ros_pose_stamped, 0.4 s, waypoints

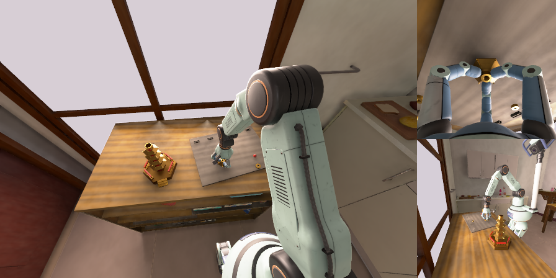R 451 77 20, 0 0 -100, 94 33 0, 20, tips 0 -19 131, 15 8 130, -15 8 130. Base. Head -6 50. Camera 46 202 715, 64 -7 -77, -11 -99 0
pose: {position: {x: 0.4510, y: 0.0771, z: 0.0203}, orientation: {x: -0.577, y: -0.817, z: -0.002, w: 0.000}}
gripper: {position: 0.0196}
thumb: {thumb_x: 0.0000, thumb_y: -0.0194, thumb_z: 0.1305}
index: {index_x: 0.0149, index_y: 0.0084, index_z: 0.1297}
middle: {middle_x: -0.0147, middle_y: 0.0084, middle_z: 0.1298}
base: {forward: 0.0000, left: 0.0000, turn_left: 0.000}
head: {pan: -0.106, tilt: 0.872}

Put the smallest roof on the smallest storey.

pose: {position: {x: 0.4510, y: 0.0771, z: 0.0193}, orientation: {x: -0.577, y: -0.817, z: -0.002, w: 0.000}}
gripper: {position: 0.0072}
thumb: {thumb_x: 0.0000, thumb_y: -0.0167, thumb_z: 0.1332}
index: {index_x: 0.0136, index_y: 0.0084, index_z: 0.1323}
middle: {middle_x: -0.0137, middle_y: 0.0075, middle_z: 0.1325}
